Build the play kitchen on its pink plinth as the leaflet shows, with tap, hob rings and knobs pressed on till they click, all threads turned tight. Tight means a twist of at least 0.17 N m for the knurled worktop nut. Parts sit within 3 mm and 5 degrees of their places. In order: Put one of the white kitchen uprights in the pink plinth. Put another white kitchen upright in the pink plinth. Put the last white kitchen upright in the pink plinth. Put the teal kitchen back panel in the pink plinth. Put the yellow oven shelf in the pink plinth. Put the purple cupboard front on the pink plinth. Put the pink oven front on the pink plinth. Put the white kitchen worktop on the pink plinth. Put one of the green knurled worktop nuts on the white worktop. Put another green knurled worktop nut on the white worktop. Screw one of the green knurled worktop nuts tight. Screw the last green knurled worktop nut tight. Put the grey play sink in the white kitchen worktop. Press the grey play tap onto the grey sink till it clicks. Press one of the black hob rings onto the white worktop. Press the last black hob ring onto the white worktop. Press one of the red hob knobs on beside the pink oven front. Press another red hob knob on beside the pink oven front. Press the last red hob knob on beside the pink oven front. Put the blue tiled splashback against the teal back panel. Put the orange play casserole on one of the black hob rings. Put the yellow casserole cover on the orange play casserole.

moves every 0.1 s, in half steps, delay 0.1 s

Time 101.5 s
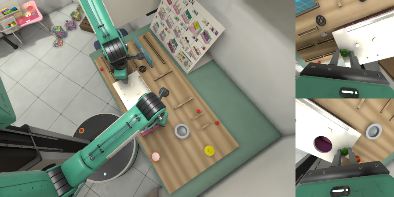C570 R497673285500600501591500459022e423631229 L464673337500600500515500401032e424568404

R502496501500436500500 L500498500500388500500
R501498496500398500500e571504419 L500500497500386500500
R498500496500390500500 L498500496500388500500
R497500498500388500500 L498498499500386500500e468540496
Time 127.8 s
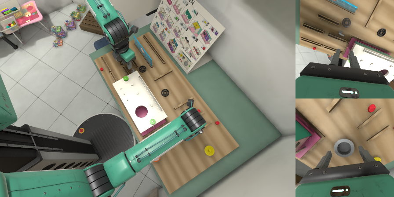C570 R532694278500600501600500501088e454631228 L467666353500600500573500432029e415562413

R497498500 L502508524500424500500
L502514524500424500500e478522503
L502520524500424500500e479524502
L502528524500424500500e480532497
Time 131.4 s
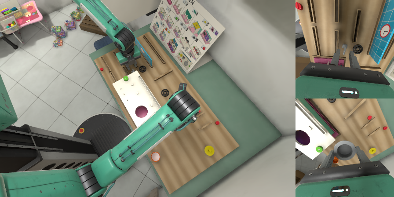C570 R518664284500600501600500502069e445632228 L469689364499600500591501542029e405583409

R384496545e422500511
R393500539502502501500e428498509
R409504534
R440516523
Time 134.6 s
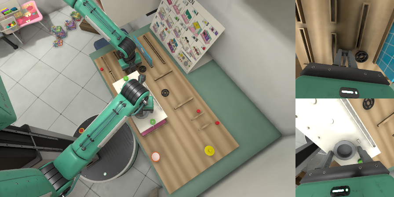C570 R484674297500600501600500501080e421631229 L468703364500600500591500542019e406590403

R504484498500498500500e514502498 L500482497
R511456498e523504502 L500450497e500470523
R536448495500492500492 L498418499e498454536
R570462493500486500500 L498396499e493446542
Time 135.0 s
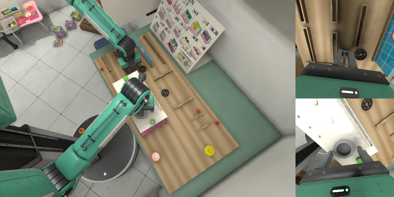C570 R485669297500600501600500502080e423631229 L468698364500600500591500542019e406588405

R599480492500482500491 L504390488500506500500e498446536
R617492491500478500500 L510396473500518500500e513450522
R624498488500476500492 L519416452502532501500
R627498488501476498500 L531442426502548501500
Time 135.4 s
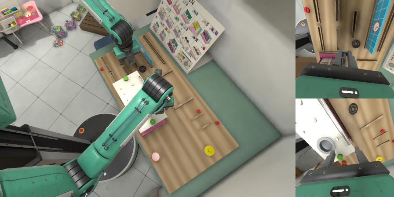C570 R506664296500600501599500516064e442632231 L469675362500600500593500536019e405576413

R626498489501476498492 L540466407500562500500
R626498489500476500500 L544484395499570502500
R623504490498476499492 L545496394500572500500e589498429
R620516490500476497500 L547500395500570500500e585496424
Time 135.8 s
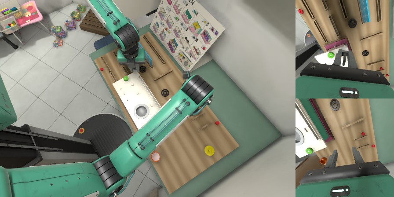C570 R534664294499600501594501534048e465628234 L478667343499600500600501492019e420573405

R607540491501478498495 L544498395500572500500
R589568492501482498500 L542498394500572500500
R561592496501488498500 L542498401498568499500
R531608498501494498500 L539498409498564499500
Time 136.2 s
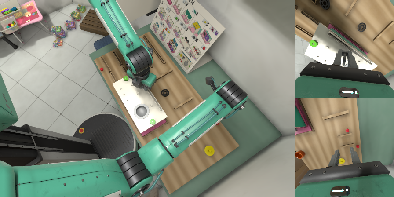C570 R559674292499600500587500549035e483620237 L488667319499600501581501441019e438572387

R509600502500498497500 L529502429500550497500
R499574502 L517508455500532497500
R493544502 L506510479500516500500
R493516502 L499504494
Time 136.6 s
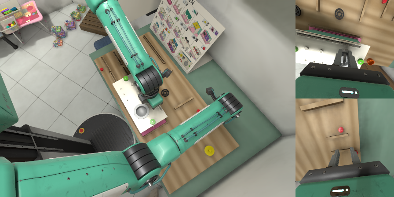C570 R564695292499600500586500551035e487617242 L496668303500600501553500415019e446573372

R494502501
hold
hold
hold
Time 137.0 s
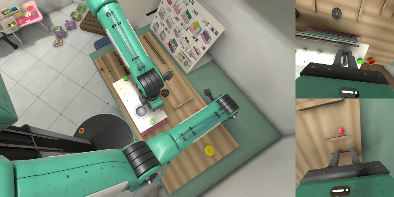C570 R564697292500600500586500551035e487617243 L496669302499600501551501414019e447574371

hold
L495498504
hold
R496496502
hold
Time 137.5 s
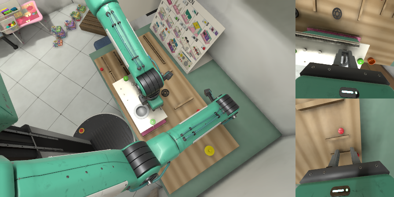C570 R564697292500600500586500551035e487617243 L496669303499600501551501414019e446574371

hold
L497504500e502498497
L497508500
L498508499
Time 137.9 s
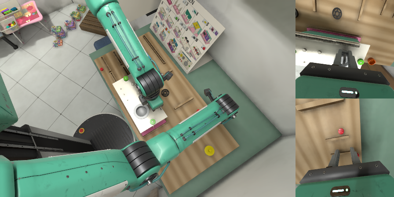C570 R563697292500600500586500551035e487618243 L496670303500600501551501414019e447573371

L497510500
L497510500
L497510500
hold
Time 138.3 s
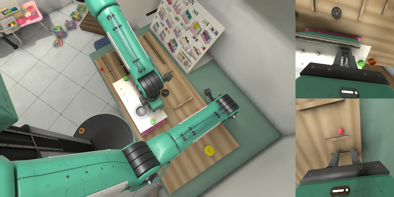C570 R563697292500600500586500551035e487618243 L496672303499600501551501414019e447575370

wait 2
L497508500
L497516500
L497524500
L497530500
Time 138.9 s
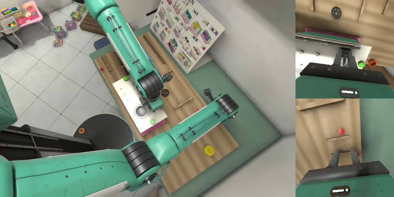C570 R563697292500600500586500551035e487617243 L496673303500600501551501414019e446575369

R500500500 L496532502
L497528500
L497518500
L497506500
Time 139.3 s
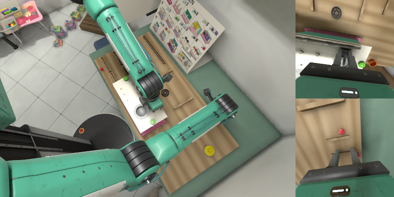C570 R563697292500600500586500551035e487617243 L496673303500600501551501414019e446576369

L497500500
L497496500
hold
hold
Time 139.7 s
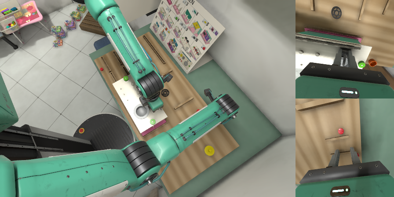C570 R564697292500600500586500551035e487618243 L496673303499600501551501414019e446576370

L497494500
L497492500
hold
hold
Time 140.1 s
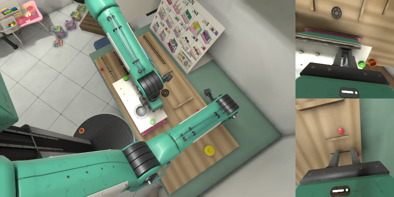C570 R564697292500600500586500551035e487618243 L496673303500600500551501414019e446576370

hold
L498496499
L498500499
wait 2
L497498500498500499511
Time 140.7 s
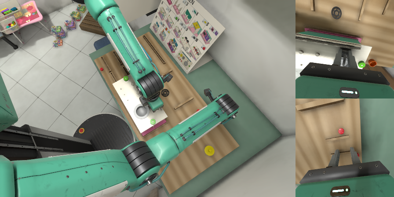C570 R563697292500600500586500551035e487618243 L496673303500600501551501414019e446576369

hold
hold
hold
L496480502
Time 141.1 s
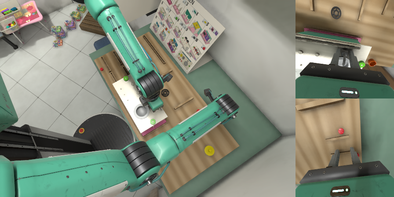C570 R563697292500600500586500551035e487618243 L496673303500600500551500414030e446576370

L496446502e509468514
L495424506500496500500e509456524
L494424518500488500500e504454535
L486444545500472500505e487470550
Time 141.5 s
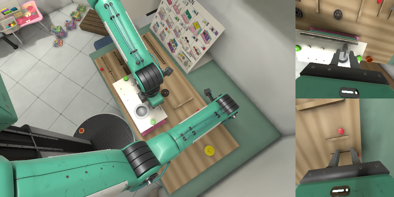C570 R563697292500600500586500551035e487617243 L496661304500600500553500415030e447570374

L481470578500450500500e467486568
L476490602500434500504
L475498614500426500500
L473500615500424500504
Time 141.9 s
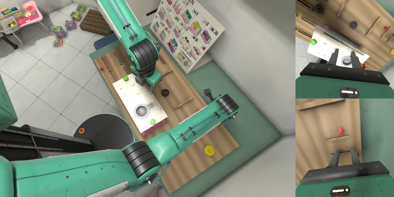C570 R563697292500600500586500551035e487617243 L492655322500600500583500444039e440565388

L473500615500422500500
L473502615500422500505e432498567
L472510614499424502500e434500558
L474528608499428502503e438512543
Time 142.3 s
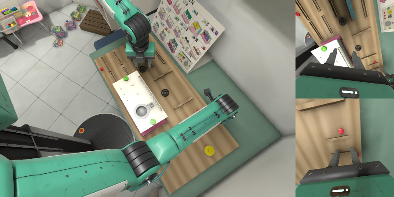C570 R563697292500600500586500551035e487617243 L487656348500600500600500500048e425565405

L477556598500436500500
L483582575503450500500
L488604546502468501500
L494616521500484500500
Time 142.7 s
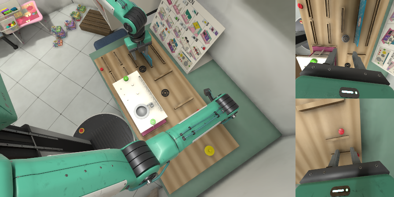C570 R563697292500600500586500551035e487617243 L482671367499600500590500543051e412571411

L498618506e510562453
L500600500501500498500e515552454
L500570497e513540462
L497540498
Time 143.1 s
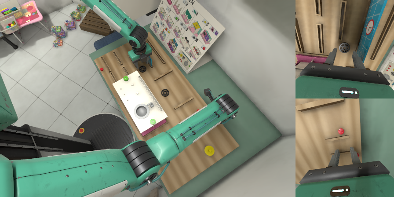C570 R563697292500600500586500551035e487617243 L482695369499600500588501548051e413584403

L498514499
hold
hold
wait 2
L498498499
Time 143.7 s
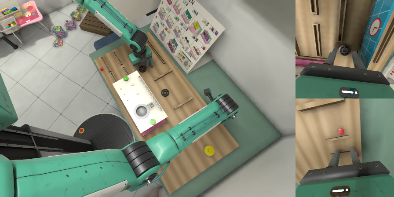C570 R563697292500600500586500551035e487618243 L482698369500600500588500547051e414587400

L500498497
hold
hold
hold
L497514500
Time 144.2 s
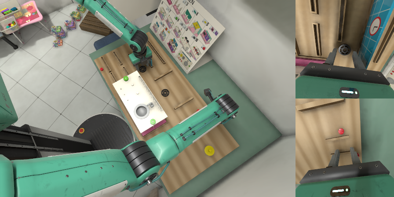C570 R563697292500600500586500551035e487618243 L482698369500600500588500547051e414587400

L497528500
L498522499
L498510499
hold
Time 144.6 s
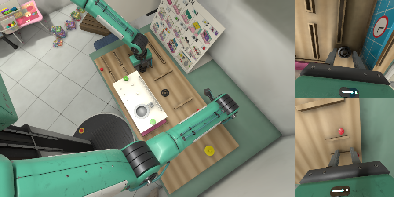C570 R563697292500600500586500551035e487618243 L483703369500600500588500547051e414590397

hold
L498498499500500500460
L498498499500500500460
L498498499500500500460
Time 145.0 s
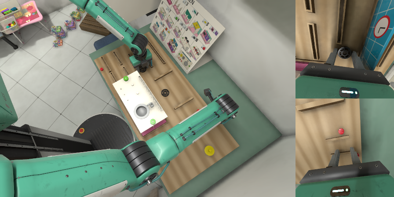C570 R563697292500600500586500551035e487618243 L482703369500600500588500547042e414590397

L497498500500500500490
L497498500500500500490
L497498500500500500490
hold
L498498499
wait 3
L498466499
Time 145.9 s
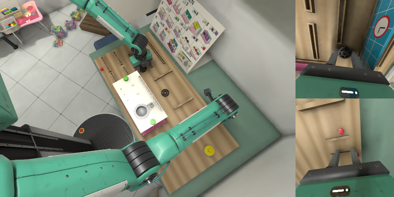C570 R563697292500600500586500551035e487618243 L482703369499600500588500547041e414590397

L498430499
L497404498e495448544
L493394492e496440545
L492390477500504500500
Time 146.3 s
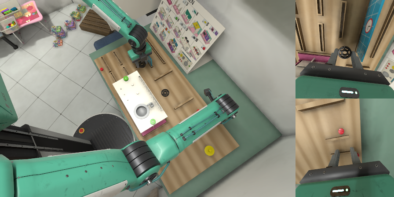C570 R563697292500600500586500551035e487617243 L482687368500600500588500547041e413583404

L487400458500506500500
L483422432500510500500
L476446412499514502500
L474472398500516503500e535500476
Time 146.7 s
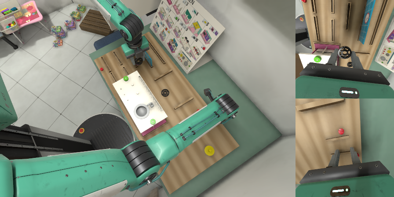C570 R563697292500600500586500551035e487617243 L479668357500600500591500542041e413573410

L473492392502516501500e541510466
L476500399500514500500
L477504418500512500500
L483514447500508500500
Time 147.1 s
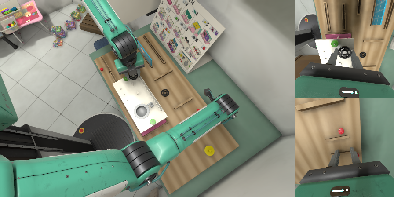C570 R563697292500600500586500551035e487617243 L474666335499600501595500531041e420575404

L490522473
L496516492
L498504499498500499500
hold
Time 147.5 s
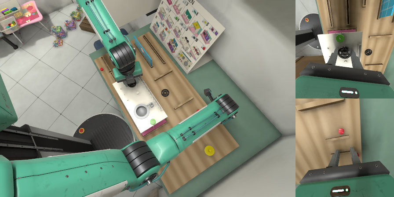C570 R563697292500600500586500551035e487617243 L473670330500600501596500529041e422579399

hold
L497504500
L497508500
L498508499
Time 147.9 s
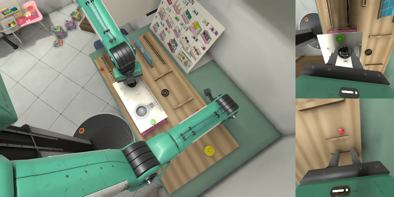C570 R563697292500600500586500551035e487617243 L473670330500600500596500529041e422579399

L498508499
L497510500
L497510500
hold
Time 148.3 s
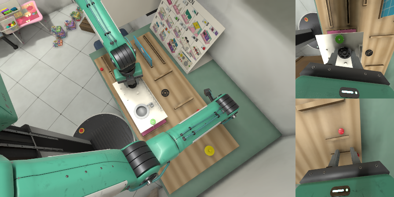C570 R563697292500600500586500551035e487617243 L473673329500600500596500529041e422581398

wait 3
L498508499
L498516499
L497524500
L498530499
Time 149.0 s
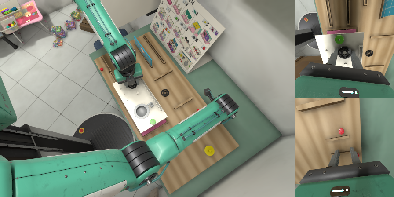C570 R563697292500600500586500551035e487617243 L473673330500600501596500529041e422581398

L498530499
L498526499500500500500
L498516499
L498504499
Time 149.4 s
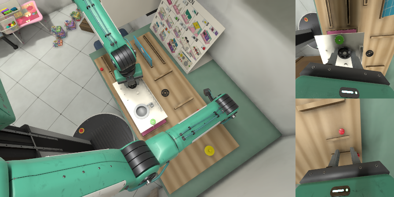C570 R563697292500600500586500551035e487617243 L473674329500600500596500528041e422582398

L498498499
L498494499
R497496498
hold
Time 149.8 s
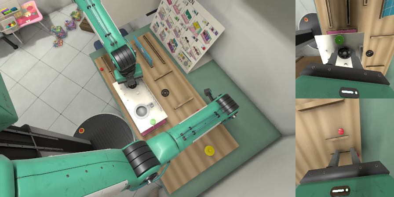C570 R564697292500600500586500551035e487618243 L473674329499600500596500528041e422582398

hold
hold
L498494499500500500511
hold
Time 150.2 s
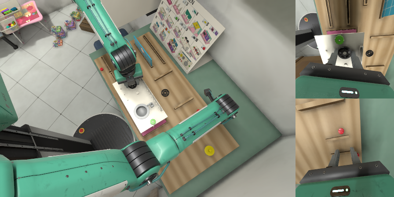C570 R563697292500600500586500551035e487618243 L473674329499600501596500528041e422582398

hold
hold
L500484503500502500500e506486505
L506458502500506500500e513470510
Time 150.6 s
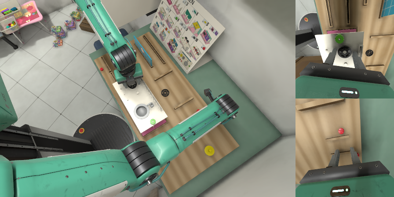C570 R563697292500600500586500551035e487617243 L473673329499600501596500528052e422581398

L524450501500520500500
L553462500500544500500
L580480500500562500504
L596492499500572500500
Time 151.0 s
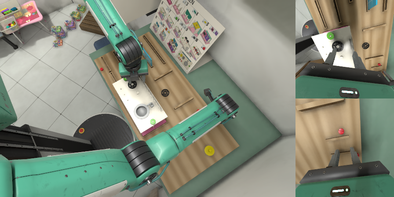C570 R563697292500600500586500551035e487617243 L482664330500600501600500504052e427574398

L600506500500576500503
L600520500498578499500
L589546502500570497500
L569578502501558498500
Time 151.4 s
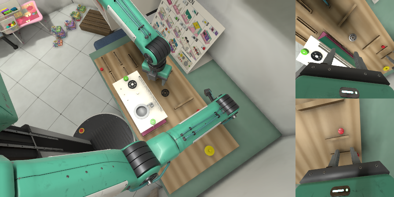C570 R564697292500600500586500551035e487617243 L505667330499600500586501449059e439571386

L546602502501540498500e518558406
L522614501500520497500e504566408
L504602501500508497500e495564416
L496576499e495550431
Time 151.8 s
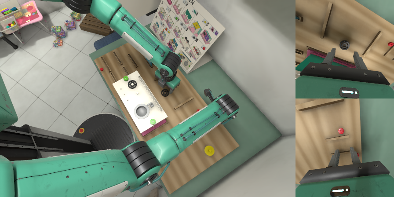C570 R564697292500600501586500551035e487617243 L514690330499600500571500429059e443582367

L494546501
L494520501
hold
hold
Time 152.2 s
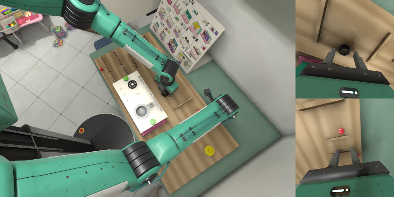C570 R563697292500600500586500551035e487617243 L514698330500600500570500429059e442589357

hold
hold
L494496501
hold
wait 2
